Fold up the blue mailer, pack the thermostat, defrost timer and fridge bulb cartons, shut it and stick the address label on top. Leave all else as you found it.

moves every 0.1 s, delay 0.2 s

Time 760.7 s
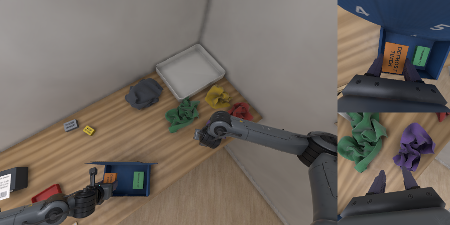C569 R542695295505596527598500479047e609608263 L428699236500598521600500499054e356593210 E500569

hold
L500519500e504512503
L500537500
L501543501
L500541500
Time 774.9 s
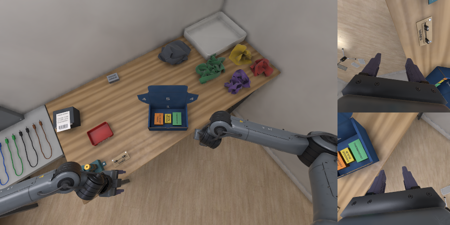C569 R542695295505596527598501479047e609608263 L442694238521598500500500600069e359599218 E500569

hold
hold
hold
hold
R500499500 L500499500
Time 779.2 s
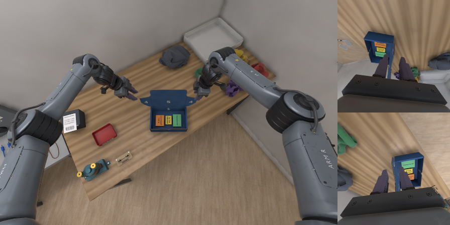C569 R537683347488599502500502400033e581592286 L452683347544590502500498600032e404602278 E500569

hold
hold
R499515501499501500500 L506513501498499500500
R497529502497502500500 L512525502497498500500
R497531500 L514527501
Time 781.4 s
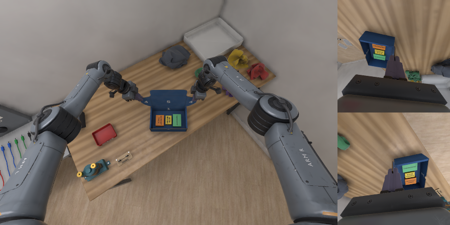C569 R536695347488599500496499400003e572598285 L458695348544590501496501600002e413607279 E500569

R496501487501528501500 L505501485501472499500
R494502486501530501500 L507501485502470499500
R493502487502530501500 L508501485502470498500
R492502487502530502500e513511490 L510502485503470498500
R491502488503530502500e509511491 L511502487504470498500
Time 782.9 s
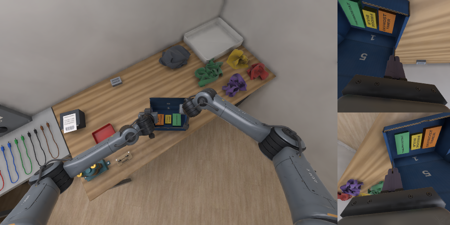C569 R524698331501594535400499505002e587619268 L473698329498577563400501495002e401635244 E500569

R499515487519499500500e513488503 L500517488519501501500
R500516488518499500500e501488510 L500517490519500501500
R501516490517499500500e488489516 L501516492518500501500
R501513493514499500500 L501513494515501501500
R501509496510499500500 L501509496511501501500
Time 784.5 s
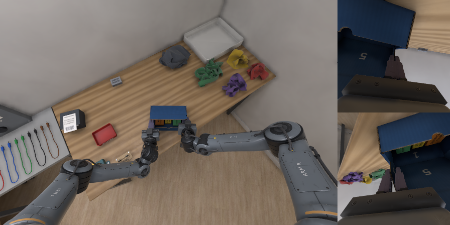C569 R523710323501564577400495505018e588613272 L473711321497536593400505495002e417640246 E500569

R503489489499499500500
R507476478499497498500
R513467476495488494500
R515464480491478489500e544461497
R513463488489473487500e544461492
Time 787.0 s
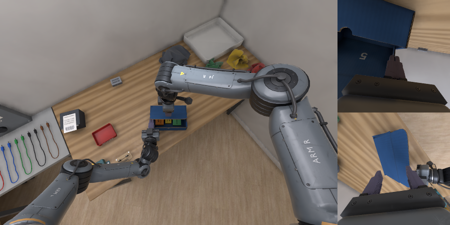C569 R498676326500600507500507400066e557574292 L473711321497536593400505495002e417640246 E500569

R500519495502499500500
R500517491503500500500
R500517491503500500500
R500521492503500500500
R501523494
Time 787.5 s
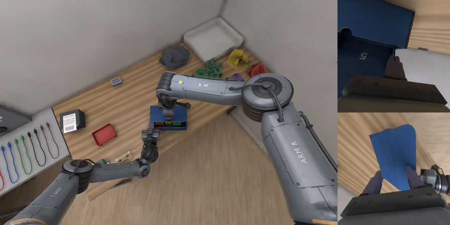C569 R498687323500600510501510400066e556581291 L473711321497536593400505495002e417640246 E500569

R501522499503500500500e498510497
R500518501503500500500e495507498
R500506500
R500494498
R501487498
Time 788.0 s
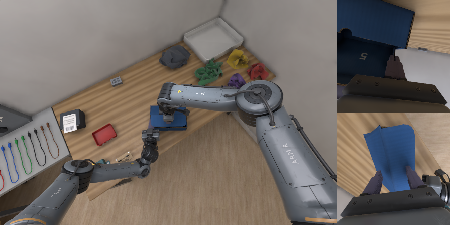C569 R498695322500599513501513401065e555585290 L473711321497536593400505495002e417640246 E500569

R500486500 L500499500500500500516
R500491500
hold
hold
hold
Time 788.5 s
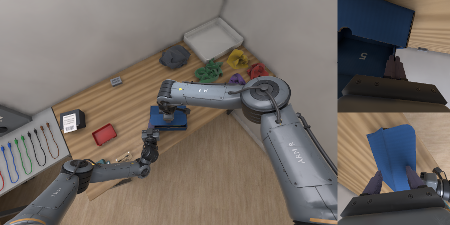C569 R498690322500599514501514401066e557582291 L473711321497536593400505495018e417640246 E500569

hold
L499499498
L495495490499502501500
L490491483498505502500
L485493486493514507500
L484496494489525512509e441461517
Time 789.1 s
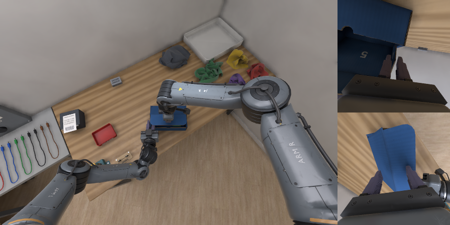C569 R498690322500599514501514401066e557582291 L471709318499537593400504497018e415639246 E500569

L484498502487530514500e442451520
L488501504486530514518e452450518
L493503507486530513500e466453518
L496504510486530513527e480457521
L498505511486530514500e493463524
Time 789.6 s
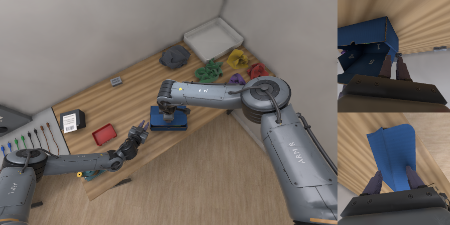C569 R498690322500599513501513401066e557582291 L464708317531561573414485549018e385615255 E500569

L500506510486530514537e504469528
L501507510485530514500e515473532
L502509510485530515538e527478535
L503510509486530515500e539483537
L505512508486529514500
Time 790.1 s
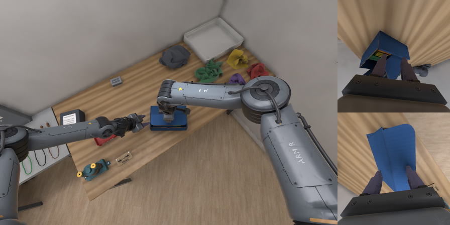C569 R498690322500599513501513401066e557582291 L464712322542585532459486590055e390599270 E500569

L506513507488524512500
L507513505491518509500
L504512503495511506500
L502509501
L500508499
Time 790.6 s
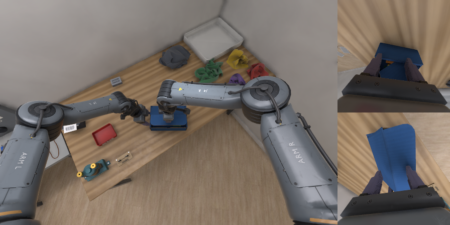C569 R498690322500599513501513401066e557582291 L467718325531595500499500600064e413598283 E500569

L500508500
L500508501
L500510500
L500511500
hold
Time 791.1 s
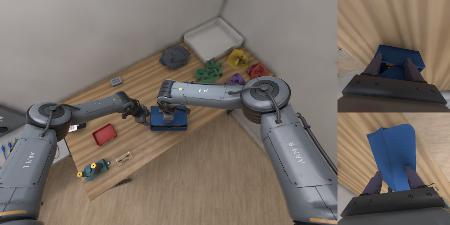C569 R498690322500599513501513401066e557582291 L467720325532595500500500600063e414599283 E500569

hold
R501507499502501500500
R501515498502502500500
R501519499
R501518502
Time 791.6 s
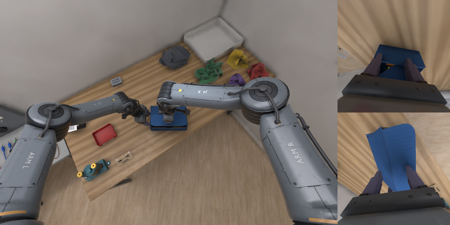C569 R498693321500599515500515401066e557584290 L467720325533595500500500600063e414600282 E500569

R501518505
R501518507499500500500
R501517509497500500500
R501516510495500500500
R502514510493500500500
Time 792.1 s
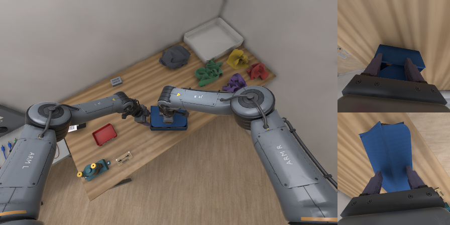C569 R498702323500599512500512401066e554590289 L467720325533595500500500600063e414600282 E500569

R501511509494501500500
R501510505
R501512501503500500500
R502513498509500500500
R502515496512500500500
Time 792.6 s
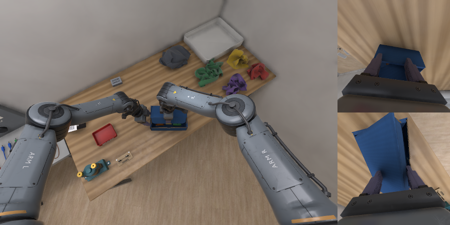C569 R498709326500600504499504400067e546596286 L467720325533595500500500600063e414600282 E500569

R502514496512500500500
R502512496511500500500e505504500
R502509497508500500500
R502506497505500500500
R502501493499500500500
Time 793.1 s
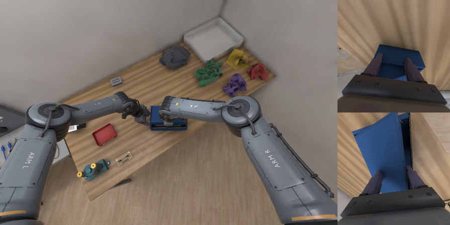C569 R498714324500597526500526403067e550598286 L467720325533595500500500600063e414600282 E500569

R502497487494500500500
R501496482492500500500
R501498481493501500500
R501505484494501500500
R501512489495500500500
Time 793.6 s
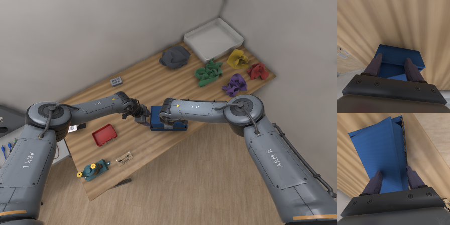C569 R498713319500598521499521402066e552597286 L467720325533595500500500600063e414600282 E500569

R501515492
R501515494
R501514496
R501512497
R501508498
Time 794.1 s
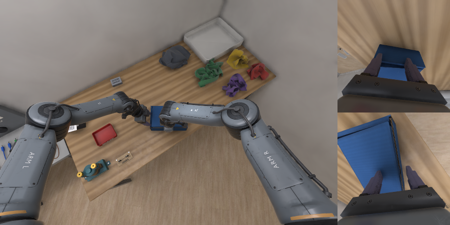C569 R498719316500599516499516401066e551602284 L467720325533595500500500600063e414600283 E500569

hold
hold
R502481500 L498492499
R504460501500498499490e515471514 L494473498501499502491
R510449507500486498500e519458517 L484456497504498502500e465463500
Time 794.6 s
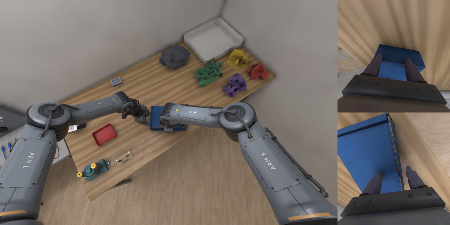C569 R498718315500599516499516401066e552601285 L467719325532595500500500600064e413598283 E500569

R516450508500474496482 L467453492506497504479
R521458510500468494500 L455464486509495505500e444474477
R523467510500466494475 L447475483511495505468e441484466
R523472510500465494500e523475503 L442481482513495506500e445485461
R524475511500465494492e525482500 L442482483514494507488e450486457
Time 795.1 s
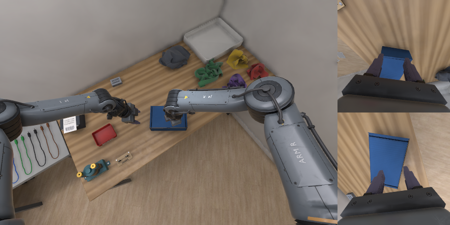C569 R507694319500599517545515412041e562578292 L448698320524596515494486599042e386582274 E500569

R524476511500466494500e521479500 L443483482515493507500e452494447
R524476511500466494495e523479498 L442483482516493507500
R525476511500465494500e523481497 L441484482517492507500e462498436
R527474513500465494500e525483495 L442483484517492508500e469498435
R529472514500467494500e524478494 L441483483517493508500
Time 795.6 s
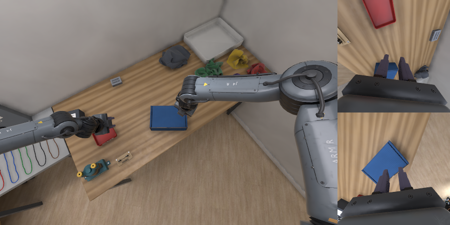C569 R521680325500599517591507459028e576567291 L416688310508589545485456589030e361578244 E500569

R530471514500472495500e522475493 L441483484517493508500
R526475511500482497500e518478493 L441484483516493508500
R520481509500493499500e516491494 L441484483515493507500
R510490505e511499496 L440483483514494506500
L442483483513495506500e497488468
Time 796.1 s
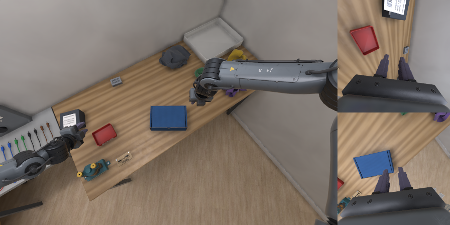C569 R534667332500598517600500499028e586557288 L387680301490573567483432571030e353575219 E500569

L447484485510496505500e499487477
L454486487508497503500e499487483
L464490490505498502500e501490487
L474493492e501493487
L487496497
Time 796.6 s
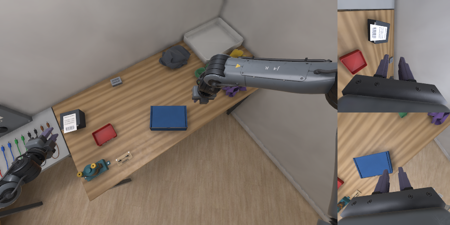C569 R536665332500599517600500499028e589557287 L358671293478558579484418556030e352568202 E500569

hold
L500501500
hold
hold
R500504500e500504500 L500504500e500504500
R500510500e500511500 L500511500e500510500
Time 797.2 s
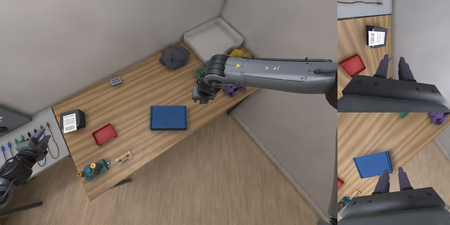C569 R536665332500599517600500499028e589557287 L353669292478557579484418555030e352566198 E500569

R500517499e500518500 L501517500e500517500
R500522500e499522500 L501522500e500522501
R500527500e499525501 L500526500e500525504
R500525500e499523501 L500525500e500522504
R500519500e500519500 L500519500e500518501
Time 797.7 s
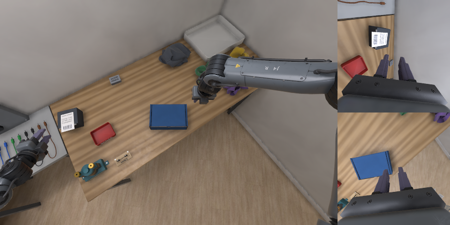C569 R536666332500599517600500499028e588559287 L353670292478557579484418555030e352568199 E500569

R500519500e500520500 L500520500e500519500
R500521500e500521500 L500522500e500521500
R500522500e499522500 L500522500e500522500
R500522500e500522500 L500521500e500522499
R500521500e500522500 L500520500e500521499
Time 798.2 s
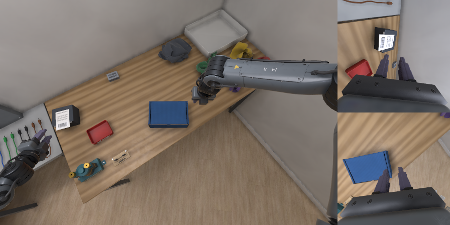C569 R536667332500599517600500499028e588559287 L353671292478557579484418555030e352568200 E500569

R500520500e500521500 L500520500e500520499
R500517500e501518499 L500517500e500519496
R500510500e501513499 L501511500e501514494
R500503500
L499500500
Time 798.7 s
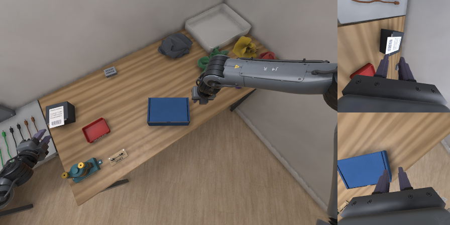C569 R536665332500599517600500499028e589557287 L353670292478557579484418555030e352566198 E500569

hold
hold
hold
L498511506
L497521511
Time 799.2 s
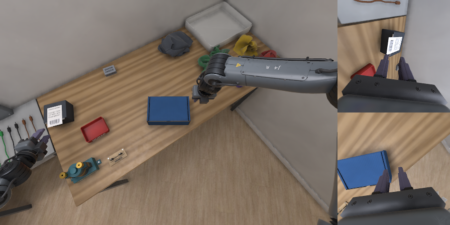C569 R536664332500599517600500499028e589556287 L353669292478557579484418555030e352565198 E500569

L498522511
L498518508
L498510505
L499503502
hold
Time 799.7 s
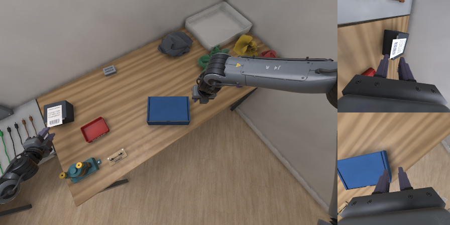C569 R536664332500598517600500499028e589556287 L352677296478557579484418555030e352571207 E500569

hold
L496508510
L491516520500499500500
L491518525
L492517523499499500500
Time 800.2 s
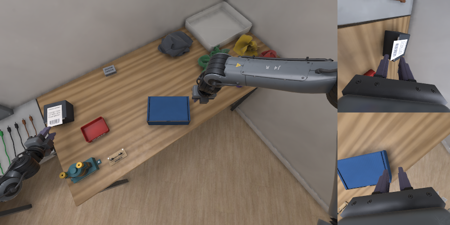C569 R536664332500599517600500499028e589556287 L350679298477557579484418555030e352573210 E500569

L493514519
L495509514500500500493
L497498508
L498488505
L498489503
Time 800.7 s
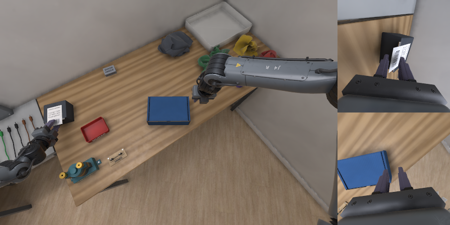C569 R536664332500598517600500499028e589556287 L346688310477558579483418555030e354580220 E500569

hold
hold
L500500499500500500478
hold
hold
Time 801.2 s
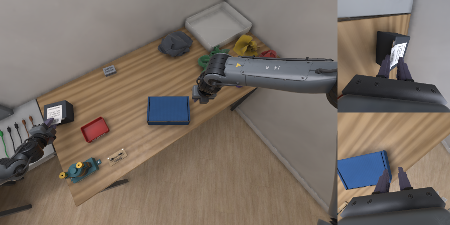C569 R536664332500599517600500499028e589556287 L346684311477557578484418555016e353578219 E500569

hold
hold
hold
L500498500
L500495499
L501492497
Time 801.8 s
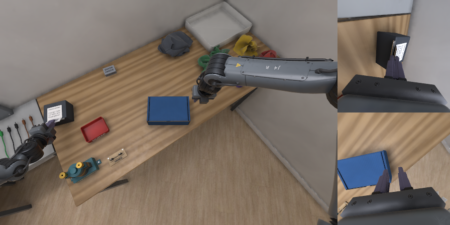C569 R536664332500598517600500499028e589556287 L346684311477557578484418555000e353578218 E500569

L502488494
L505476487
L510466483
L524465485501504500500
L541471492502510499500
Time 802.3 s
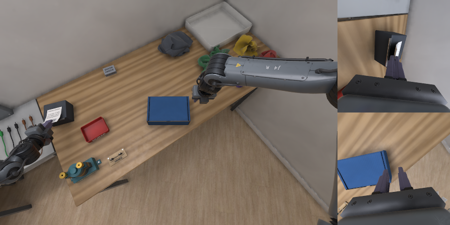C569 R536664332500598517600500499028e589556287 L348675306477558578484418555000e352571208 E500569

L552483501503514497500
L556495509504517497500
L558500513505519497500
L558501513505521496500
L558501513505523496500
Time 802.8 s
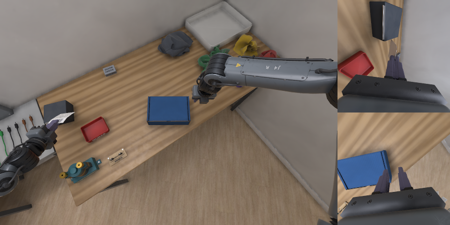C569 R536664332500599517600500499028e589556287 L373665306498554584494416554000e352569206 E500569

L558501513506525496500
L558501513506526495500
L557501513506526495500e504514529
L557501513506526496500
L557499513506527496500
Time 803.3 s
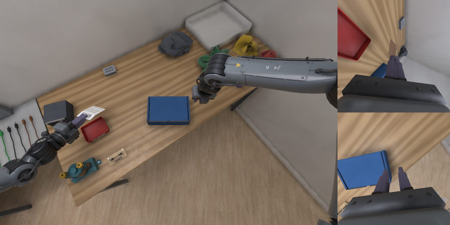C569 R536664332500599517600500499028e589556287 L405665313540543581509410544000e353577218 E500569

L558501511505527496500
L558501513506526496500
L558501513506526495500
L557500513505526496500e525517547
L557500513505524496500e530515548
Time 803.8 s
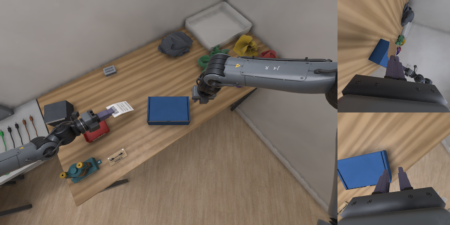C569 R536665332500599517600500499028e588557287 L434666319575532558519406527000e358585234 E500569

L558501513505522496500
L558504511504521497500
L557505511504519497500
L554508510504516498500
L549511508503513498500
